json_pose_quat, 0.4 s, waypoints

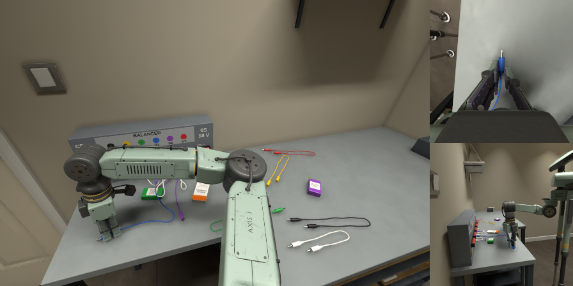R 461 403 19, -6 5 -100, 66 75 0, 10. Base. Camera 242 24 517, 82 23 -53, 27 -96 0
{"arm": {"position": [0.461, 0.403, 0.019], "rotation": [0.040, -0.351, -0.936, -0.014], "gripper": 0.010}, "base": [0.000, 0.000, 0.000]}

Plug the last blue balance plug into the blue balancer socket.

{"arm": {"position": [0.500, 0.393, 0.102], "rotation": [0.035, -0.539, -0.841, -0.024], "gripper": 0.000}}
